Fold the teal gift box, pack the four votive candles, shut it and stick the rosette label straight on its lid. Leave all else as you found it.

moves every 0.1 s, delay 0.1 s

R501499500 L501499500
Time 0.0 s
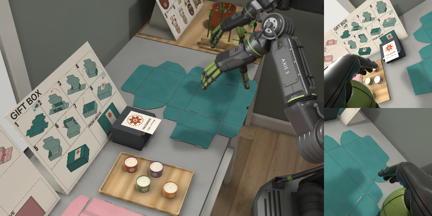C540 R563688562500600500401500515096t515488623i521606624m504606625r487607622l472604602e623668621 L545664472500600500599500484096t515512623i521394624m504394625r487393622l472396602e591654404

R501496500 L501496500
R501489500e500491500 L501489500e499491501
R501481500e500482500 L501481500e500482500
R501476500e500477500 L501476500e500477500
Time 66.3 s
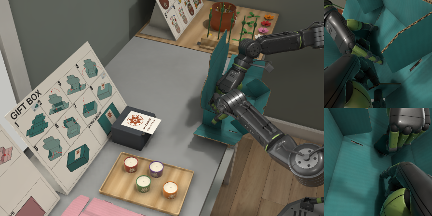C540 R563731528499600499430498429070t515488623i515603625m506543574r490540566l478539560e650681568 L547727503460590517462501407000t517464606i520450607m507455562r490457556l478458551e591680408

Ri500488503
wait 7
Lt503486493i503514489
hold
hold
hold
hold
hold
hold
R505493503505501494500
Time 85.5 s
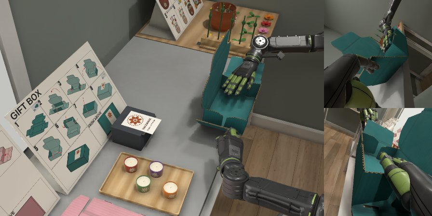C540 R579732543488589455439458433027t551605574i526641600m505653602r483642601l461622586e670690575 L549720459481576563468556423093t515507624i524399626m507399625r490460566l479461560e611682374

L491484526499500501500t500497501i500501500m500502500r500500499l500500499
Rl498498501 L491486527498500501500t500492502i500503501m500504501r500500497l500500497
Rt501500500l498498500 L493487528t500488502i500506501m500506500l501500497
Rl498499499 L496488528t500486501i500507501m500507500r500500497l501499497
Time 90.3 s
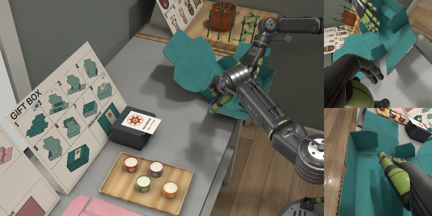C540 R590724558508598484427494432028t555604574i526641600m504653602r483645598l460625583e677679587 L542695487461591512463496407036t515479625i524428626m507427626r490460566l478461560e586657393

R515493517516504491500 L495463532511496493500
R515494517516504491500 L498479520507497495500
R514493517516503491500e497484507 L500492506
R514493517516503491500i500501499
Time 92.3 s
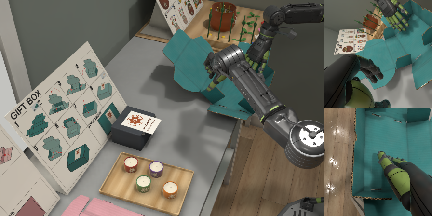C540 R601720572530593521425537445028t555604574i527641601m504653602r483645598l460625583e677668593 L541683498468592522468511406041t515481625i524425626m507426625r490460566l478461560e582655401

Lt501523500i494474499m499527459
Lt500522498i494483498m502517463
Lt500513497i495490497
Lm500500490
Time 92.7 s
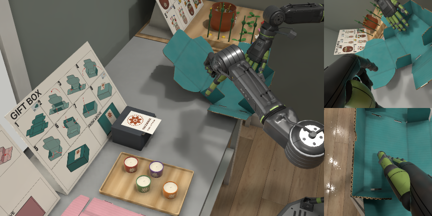C540 R602720572530593521425537445028t555604574i526641601m504653602r483645598l460625583e677668593 L541683498468592522468511406064t515506625i517398625m506456585r490460566l478461560e582655401

Li499498499
Lm500499497
hold
hold
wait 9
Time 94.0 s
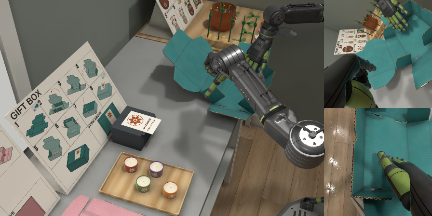C540 R602720572530593521425537445028t555604574i526641600m504653602r483645598l460625583e677668593 L541683498468592522468511406071t515512623i515397625m506456575r490460566l478461560e582655401

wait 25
R501509499 L501504501t500493501i500505501
R502520498 L501508502499500501500t500490501
R503524497 L501511503t500491501i500504500
R502521498 L501510503t500493500i500505499
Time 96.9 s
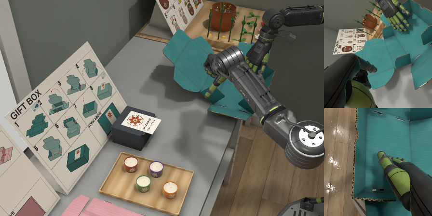C540 R602723572530593521425537445028t555604574i526641600m504653602r483645598l460625583e677670593 L541684498468592522468511406065t515508624i515401626m506456575r490460566l478461560e582655402

R502514499 L500510502499500500500t500495501i500498500m500500499
R502511497501500497500m499499502 L499510503t500487501i500507501m500500497r500499498l501500498
R498508491m499499502 L498511504499500501500t500496499i500503499m500501500r500499500l501500500
R495507483m499498503 L498511503t500497499i500502499
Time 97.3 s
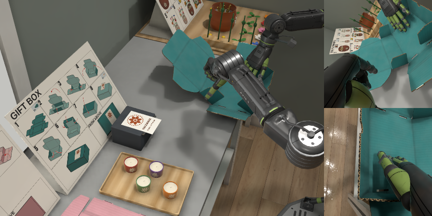C540 R602728572526594520423533445030t555604574i526641600m505656598r483645598l460625583e679672592 L541689500467592520468509406051t515496625i515406627m506456573r490460566l479461559e582657404

R494507479m500496506 L499511502499501500500t500492500i500504500m500500499r500500499l500500499
R495506478503500495500m502495506 L500510502t500501497i500499498m500500501r501500500l500500501
R495506478m504493509 L501510502499500501500t500500492i500505490m500500501l500500501
R495506478m505492509 L501510502t500499489i500503489r500500501l500500501
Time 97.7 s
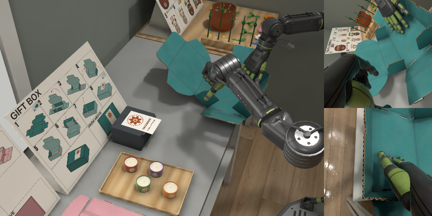C540 R598729566526595519423532446031t555604574i526641600m501658596r483645598l460625583e675674590 L540694502467593519467508406041t515490624i515412627m506457573r490460565l479461559e582659406

R495506478 L500510502499500500500t500492489i500508489
R495507478m506493508 L499510502499500500500t500492498i500507498m500500498r499500498l500500498
R495507477m506494507 L500510503t500498496i500502495m500499500r499500500l501500500e500501503
R496507477m507494508 L500511503499500501500t501498494i501506493r500500501
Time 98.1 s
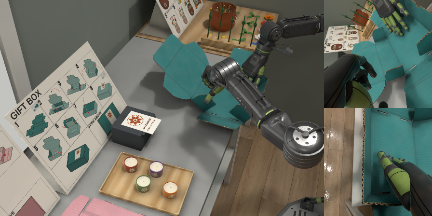C540 R594728557526595519422532447029t555604574i526641600m498654600r483645598l460625583e670676587 L540699503466593517467506406031t515484612i515421615m506457574r490460565l479461559e582661407

R496508478m508494508 L499510502t501500494m500500501l500500501
R496508478m509494507 L500510502t501494497i501506497
R496508478m510495505 L500510502499500500500t500495498i500502498m500500499r500500499l500500499
R497509479503499493500m511496505 L500511502t501491498i501505498m500500497r500500497l501500497
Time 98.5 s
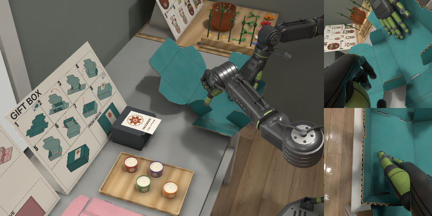C540 R591728550525595519422532447028t555604574i526641600m498653602r483645598l460625583e665677583 L540703504466592517467504406027t516483607i516426608m506456574r490460566l479461560e583662409

Rm511495505 L500511503499500500500t501498500i501505500m500500501r500501500l501500500
R504510497m512494506 L500510502499500501500t500500501m500500501r500500501l500500501
R506510500m513495505 L500505501t500499501i500502501
Rm512493507 Lt500497500
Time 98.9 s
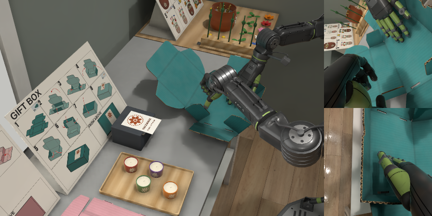C540 R588728544525595519421531447029t555604574i526641600m502654601r483645598l460625583e662678581 L540709506465593515467503406017t517476606i518432607m506456574r490460566l479461559e583664411

Rm511492508 Lt500499499i500502499
L500499499t501495498i501507498m500500498r500500498l500500498
Rm511491509 Lt500499500i500501500m500500501r500499500l501500500
R507508496 L500502500t500496499i500503499m500500499r500500499l501500499
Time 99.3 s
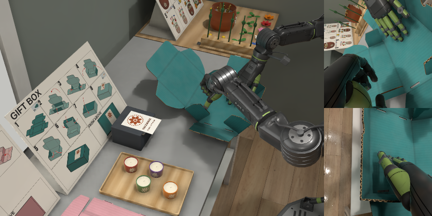C540 R588729545525595519421531448029t555604574i526641600m504655600r483645598l460625583e662678581 L540709506465592515467502406013t517474606i518435607m506456573r490460565l478461559e583664411

R509508496502496493500m511490510 L500505500t500501501i499496501m500500501r500500501l500500501
R511509496i500500499m510490510 L500506500l500500501
R511508496503496492500m510489511 L501506501
R511508497503496492500 L501506501
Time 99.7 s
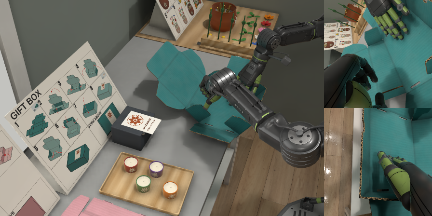C540 R589729544525595519421531447029t555604574i526641600m505656599r483645598l460625583e663678582 L539711506465592515467502406012t517472606i517434607m506456574r490460566l479461559e583665411

R511508497i501503497 L501505501500500499500
R510508498i501504494m509488513 L501502500
Ri501504494m509487514 L501500500
Ri500501499m508486515
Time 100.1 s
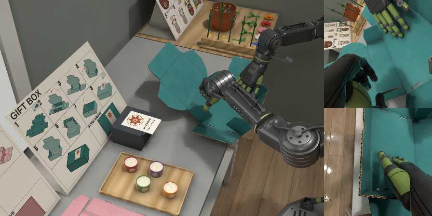C540 R591729543525595519422532446030t555604574i527641601m505656598r483645598l460625583e664678582 L540714507466593515467503406013t517473606i517433607m506456574r490460566l479461560e583666412

Rm508484516
L500500499
Ri500501498m508483516 L496504501t500497499i500502499m500500499r500500499l500500499
R507508499503497493500 L492509503500501501500t500498500i500502500m500500501r500500501l501500500
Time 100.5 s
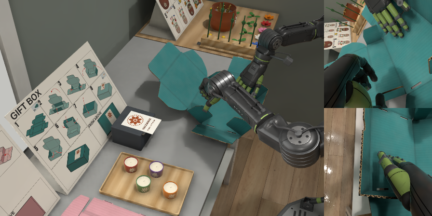C540 R591729543525595519422532446030t555604574i527642599m505656599r483645598l460625583e664678582 L539714507466593515467503406013t517473606i517433607m506456574r490460566l479461560e583666412

Ri500500499 L490511503t500498500i500502500m500500499r500500499l500500499
R508509500i500500499m507484515 L490512503500501501500i500502501m500500501r500500501l500500501
Ri500500499m507483516 L491512503500501500500t500498499i500502499m500500499r500500499l500500499
Ri500504495 L492511503500501500500t500499500i500501500m500500501r500500501l500500501
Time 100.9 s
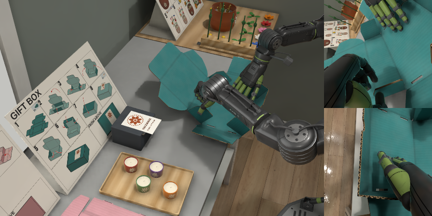C540 R591729543525595519422532445029t555604574i526640601m505655600r483645598l460625583e664678582 L536718508465593515466502406010t517471606i517435607m506457573r490460566l479461559e584668417

L495506502t500498500i500503499m500499500r500500499l500500499
Rm507482517 Lt500502501i500500501m500500501r500500501l500500501
Lt500501501
Rm506481517 Lt500496500i500504500
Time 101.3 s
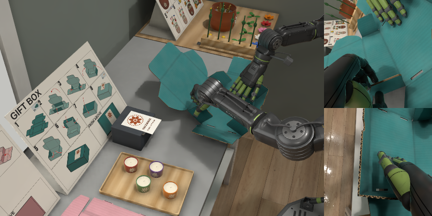C540 R591729543525595519422531445029t555604574i526640601m505655600r483645598l460625583e664678582 L533722509466593515465503406008t517470606i518437608m506457574r490460566l478461560e584669421

Rm506481517
Rm506481517 Li501505500
Rm506481517 Lt500498500i500505500
Lt500498500i500505500
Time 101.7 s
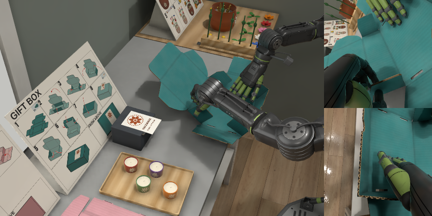C540 R591729543525595519423531445028t555604574i526641601m505654601r483645598l460625583e664678582 L533722509466593515465502406002t517465606i518441608m506457574r490460567l478461560e584669421

Rm506481517 Li500505500
Lt501503500i501505500
Rm506480517 Lt500501499i500501499r500500499l501500499
Lt501494497i501506496m500500498r500500498l501500498
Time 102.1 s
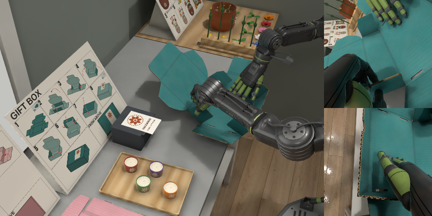C540 R591729543525595519423531445028t555604574i526641601m505654601r483645598l460625583e664678582 L533722509466593515465502406000t517465606i519446608m506457574r490460567l478461560e584669421

Rm506480518 Lt501487494i502510493m500500497r500500497l501500497
Lt502484492i503513492m500500497r500500497
Lt502486492m500500497r500500497l501500497
Lt502486492i503514491m500500497r500500497
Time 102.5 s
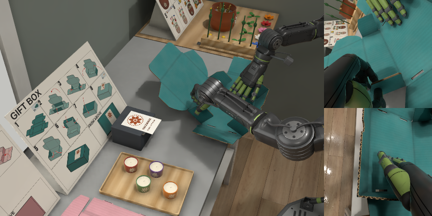C540 R591728543524595519423531445028t555604574i526641601m505654602r483645598l460625583e664678582 L533722509466593516465503407000t518462605i519448607m506457571r490460563l479461557e584669421

Lm500500497r500500497l500500498
Lm500500497r500500497l500500498
Li503514490m500500497l500500498
Lm500500497r500499497l500499498
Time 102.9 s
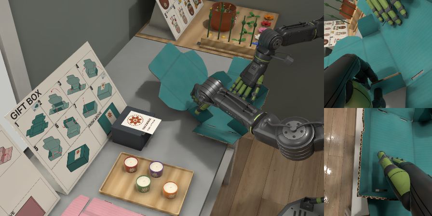C540 R591728543524595519423531445028t555604574i526641601m505654602r483645598l460625583e664678582 L533722509466593516464503407000t518462606i519448607m507457567r491460560l479461554e584669421

Rm505480517 L501499498
L508500496500501501500m500499498l500499499
L515501493500502502500m500499498r499499499l500499499
Rm505480517 L518504491500502502500
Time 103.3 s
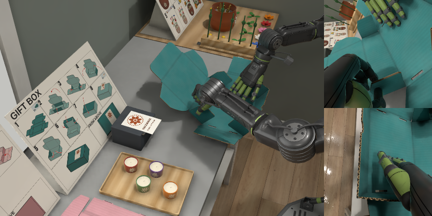C540 R591728543524595519423531444028t555604574i526641601m505653603r483645598l460625583e664678582 L535722508465592516464503407000t518462606i519448607m507456564r491459557l479460552e584670419

L519508491e503503483
Rm505481516 L519512492499502501500m500499499r500499499l500499499e503503486
L517515492499502501500
Rm504482516 L515517493499501501500
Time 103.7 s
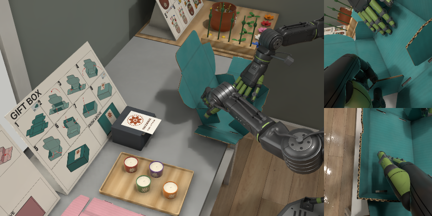C540 R591728543524595519423531444028t555604574i526641600m505653603r483645598l460625583e664678582 L542723505462591518461502408000t517462605i519448607m507455563r490458556l478459551e585670411

L512518494499501501500
L507515496499501500500
Rm505482516 L502510498
hold
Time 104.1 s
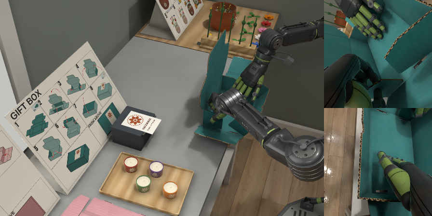C540 R591728543524595519423531444028t555604574i526641600m504653602r483645598l460625583e664678582 L546726503461590518460501408000t517463605i520448606m507455562r490458556l478458551e587672407

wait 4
Rm505482515
hold
hold
hold
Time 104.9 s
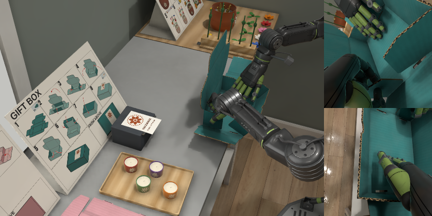C540 R591728543524595519423531444028t555604574i526641600m504653602r483645598l460625583e664678582 L546727503461590518460501408000t518462605i520449606m507454562r490458556l478458551e587672407

R508491502
R508473503503499493500
R503462504499498498500m502486511e495482508
R499460504495497504500m497506496
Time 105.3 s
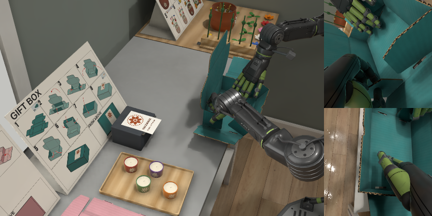C540 R593723543528594520424534444020t555604574i526641600m509638615r483645598l460625583e663676583 L546727503461590518460501408000t517462605i520449606m507454562r490458556l478458551e587672407

R497470504492496508500m496513490
R496480503489495510500m496514488
R495486504488495512500m498510491
R495487504488495513500m499506494
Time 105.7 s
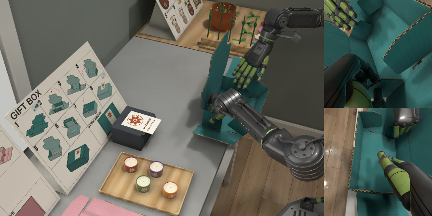C540 R591709545513599508425515435026t555604574i526641600m505649606r483645598l460625583e667672587 L545727503461590518460501408000t517462605i520449606m507454562r490458556l478458551e587672407

R495489504488495512500
R494489504488495512500
R494490504488495513500m500499500
R493490504488495512500m500499500
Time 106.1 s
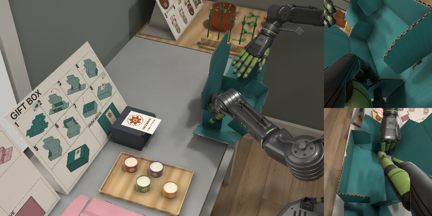C540 R587704547493599491430489429027t555604574i526641600m504651606r483645598l460625583e675674590 L546727503461590518460501408000t517462605i520448606m507455562r490458556l478458551e587672407

R489492506490496510500m500499500
R485494507492497508500m500505494
R484496506496498504500
R486498505
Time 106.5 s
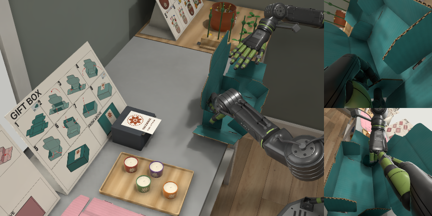C540 R581701549480595477437469429026t555604574i526641600m504648608r483645598l460625583e677677589 L546727503461590518460501408000t517462605i520448606m507455562r490458556l478458551e587672407

R486499505
R488500505
R492499503m500499500l500499501
R499500500m500503496
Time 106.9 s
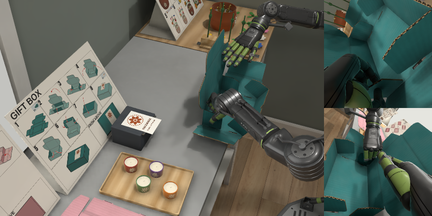C540 R576701552480595477437469429027t555604574i526641600m504650606r483645598l460625583e672677587 L545727503461590518460501408000t517462605i520448607m507455562r490458556l478458551e587672407

R511505495
R521511491l499499501
R526513489
R524512490l500499501
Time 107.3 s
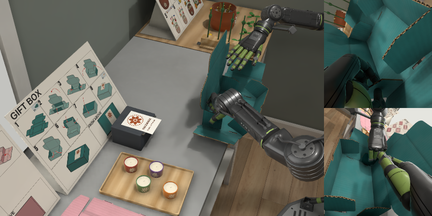C540 R581704549480595477437470429027t555604574i526641600m504650607r483645598l460624584e675678587 L546727503461590518460501408000t517463605i520448607m507455562r490458556l478458551e587672407

R515507493
hold
R500500499
hold
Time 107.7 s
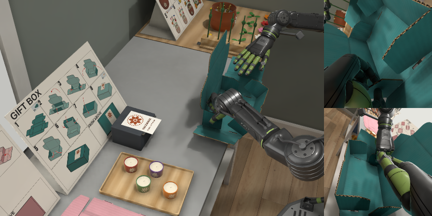C540 R586707547480595477437469429027t555604574i526641600m504650606r483645598l460623585e682680589 L546727503461590518460501408000t517463605i520448607m507455562r490458556l478458551e587672407

hold
hold
R502517495495498501500i500500499
R503534490490496502500
R504542489488496502500i500500499
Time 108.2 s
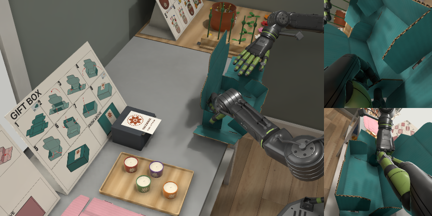C540 R586710546480594474438467429026t555604574i526641600m504650606r483645598l460623585e682682587 L546727503461590518460501408000t517463605i520448607m507455562r490458556l478458551e587672407

R503538490490496502500i501504495
R502532494494497501500
R500524498
R496516501499500499500
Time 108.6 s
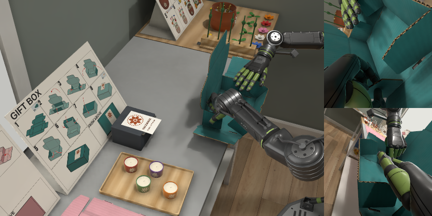C540 R587725542479589460443456431026t555604574i526639602m504650606r483645598l460623585e683691580 L546727503461590518460501408000t517463605i520448607m507455562r490458556l478458551e587672407

R492512503
R489508504500500498500t499501500
R488510505500500497500
R489512505499500496500t500500501
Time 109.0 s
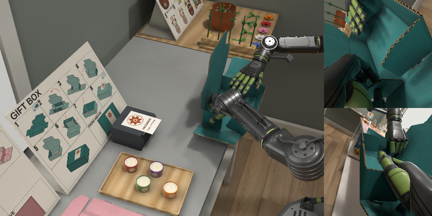C540 R584731543480589458442455432026t556604574i527640601m504650606r483645598l460623585e678692577 L546727503461590518460501408000t517463605i520448607m507455562r490458556l478458551e587672407

R492512504499500495500
R496510500499500495500
R500509497499501495500
R501509495t501499501e496499499
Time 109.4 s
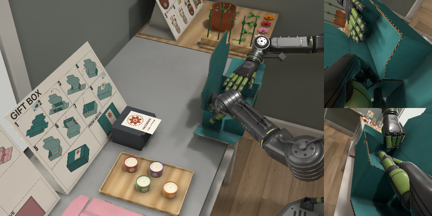C540 R579733545484589456441456433026t555604574i527640601m504650606r483645598l461624583e671692575 L546727503461590518460501408000t517462605i520448607m507455562r490458556l478458551e587673407

R501509494499500496500l498498503
R501509496l498497503
Rl498497504
Rl497497503
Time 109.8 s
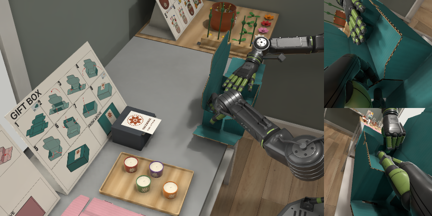C540 R579733543485588456440456433026t556604575i527640601m504650606r483645598l461625583e671691575 L546727503461590518460501408000t517462605i520448607m507455562r490458556l478458551e587673408

Rl498497503
Rl498495506 Lt504485492r500499500
Rt499500500l498497502
L500500500500500500500
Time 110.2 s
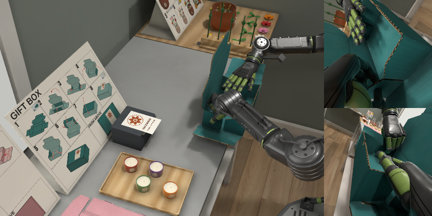C540 R578732543484589456440456433027t556603575i527640601m504650606r483645598l460622586e671691575 L546727503461590518460501408000t517462605i520448607m507455562r490458556l478458551e587673408

hold
Rl499499500
Rt499501500l499499499
Rl499499499 L500499500
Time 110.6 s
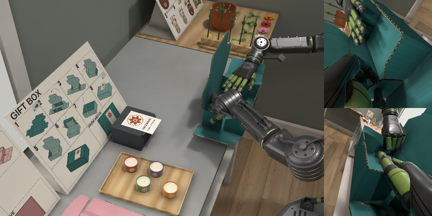C540 R578732543484589457441456433027t555604575i527641601m504650606r483645598l460622587e671691575 L546727503461590518460501408000t518462605i520448607m507455562r490457556l478458551e587673407

Rl499499498
Rt499500500l499500498
Rt501500500l499500498
Rt501499500l499499499 Lt503486492
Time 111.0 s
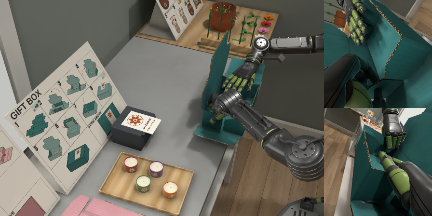C540 R578733543485589456440457433025t553605574i527641601m504650606r483645598l460622584e671691575 L546727503461590518460501408000t518462606i520448607m507455562r490457556l478458551e587672407

Rt502499500l499499500 L501500500t501493497i501507496
Lt500501500i500500501
Rt501499501l500499501 Lt500503500i500498500
Rl500499502 Lt500505502i500495500
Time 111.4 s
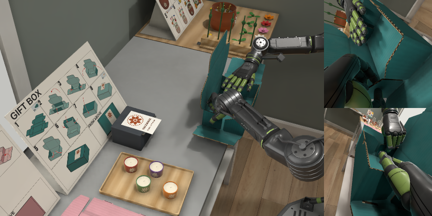C540 R578733543486589456439457433025t554605574i527641601m504650606r483645598l460623583e670691575 L546727503461590518460501408000t517463606i519448608m507455562r490457556l478458551e587672407

Lt500506501i499491500m500501503r500501502l500501502
Rl499499503 Lt500503500i499493500m500503505r500503504l500501503
Lt500499499m500501507r500502506l501502506
Rl499498503 Lt500499500i499497500m500499509r500501503l500501504
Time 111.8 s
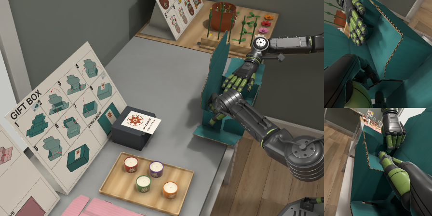C540 R578733543486589456440457433026t554604574i527641601m504650606r483645598l460624583e670691575 L546727503461590518460501408005t517468606i518440607m507457565r490459559l478459553e587672407

Rm500499500 L500493500t500502500m499499511r500500502l500500503
Rm500503496l499498503 L500483499t500502500m499500511r500500502l500500502
Rl499496505 L501473499t500505501i499496500
Rt501499501l499497503 L501467498t500502500i500499500m500500499r500500502
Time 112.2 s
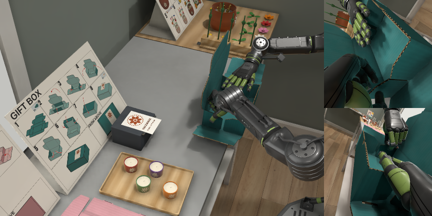C540 R578733543486588456440457433025t554604574i527641601m504649608r483645598l460623584e670691575 L546722503461590518460501408008t517469606i518436608m506457577r490460563l478460558e587671407

Rl499498503 L500467489502500499500t500506501i500494500m500500498r500500502l501500501
Rt502499501l498499502 L497469476504500498500t500504500i500498500r500500502
L493477463507500496500t499508501i499493500m500500499r500500502
Rl498499502 L490484454509500495500t499504500i499498500l500501501
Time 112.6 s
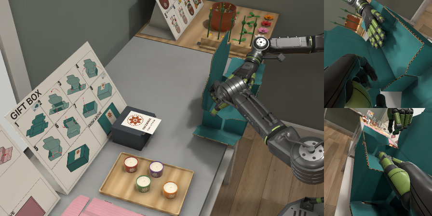C540 R578733543485589456440456433026t555604575i527641600m504650606r483645598l460624584e671691575 L545708496463590522460506408016t517475607i518432608m506457576r490460565l479460559e586666400

Rt502499500l499497503 L489488449510500496500t499506500i499493500m500500499
L489489449510499496500t500503499i500498500e518497464
Rl499498502 L489490450510499495500t499507501i499493501e517496470
Rl499499501 L489489450510500495500e516497475
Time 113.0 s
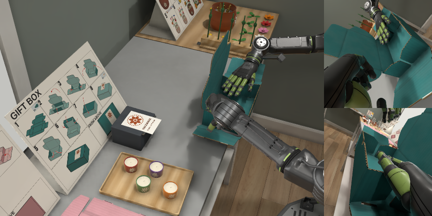C540 R578732543484589456440456433027t557603575i527641600m504650606r483645598l460622587e671691575 L540703474469588535462522410025t516481607i517426608m506456575r490460566l479461560e593665383

Rt501500499 L492492464507500497500
Rl499499500 L497496485503500499500
Rl499499500 L500499499
Rt497501500l499500500
